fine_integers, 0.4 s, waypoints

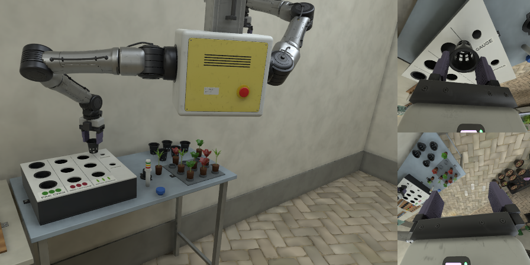R 545 -248 654, 0 0 -100, 0 -100 0, 94. L 316 469 181, 1 -1 -100, -42 -91 1, 55. Base. Camera -1066 306 706, 92 -22 -33, -20 -98 7
54486,-24813,65400,-31412,-10,-14,9400,31612,46919,18140,30610,-6728,126,5513,0,0,0

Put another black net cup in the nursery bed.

54479,-24811,65397,-31421,-9,-15,9400,26430,59872,17806,30905,-5481,252,5314,5,-5,-1
